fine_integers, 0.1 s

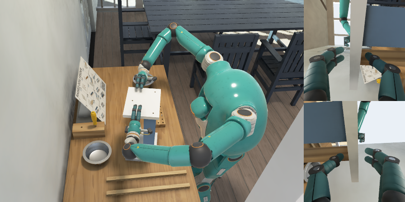R 471 -83 373, 23 97 0, 0 0 100, 51, tips 0 -35 145, 12 33 147, -12 33 147. L 492 72 373, -22 -98 0, 1 0 -100, 51, tips 0 35 145, 12 -33 147, -12 -33 147. Base. Camera 566 958 1283, -11 -72 -68, -99 12 4
47074,-8291,37293,2357,20959,21031,5129,0,-3505,14527,1151,3334,14688,-1152,3333,14684,49198,7186,37291,-2386,-21121,21045,5119,0,3517,14515,1152,-3306,14694,-1151,-3316,14671,0,0,0

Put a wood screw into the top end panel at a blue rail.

46194,-11856,36992,2424,20998,21067,4834,0,-3305,14527,1151,3277,14683,-1152,3276,14679,50007,10678,36992,-2335,-21086,21014,4873,0,3317,14515,1151,-3268,14705,-1152,-3277,14680,-8,-3,0
